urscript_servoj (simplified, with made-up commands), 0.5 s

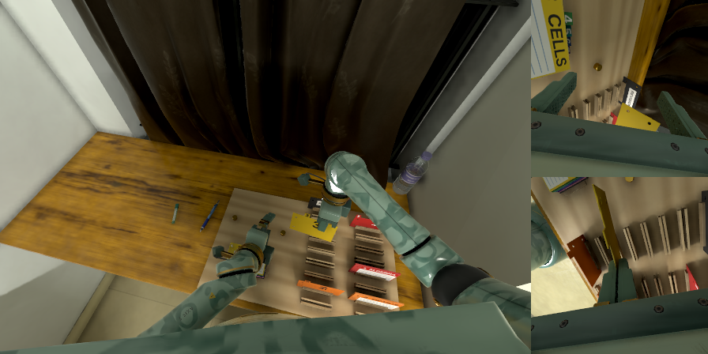R joints 20 21 -30 93 85 -132 15, 367 -190 931, -17 9 -98, 89 -41 -19, 1. L joints 2 8 -52 92 -8 -49 -39, 368 -32 896, 67 -36 -65, 59 -27 76, 110. Torso joints 512. Base. Camera 96 -6 1541, 60 -5 -80, -9 -100 0
right: servoj([0.3410, 0.3628, -0.5269, 1.6260, 1.4788, -2.3035, 0.2574])
right: rq_move(253)
left: servoj([0.0318, 0.1436, -0.8992, 1.6090, -0.1394, -0.8589, -0.6827])
left: rq_move(0)
set_torso([0.512])
set_base([0.000, 0.000, 0.0000])

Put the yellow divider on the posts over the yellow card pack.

right: servoj([0.4542, 0.2262, -0.5374, 1.4232, 1.5442, -2.3503, 0.3493])
right: rq_move(255)
left: servoj([-0.0923, 0.0292, -0.7960, 1.4991, -0.9276, -0.3802, -0.4338])
set_torso([0.511])
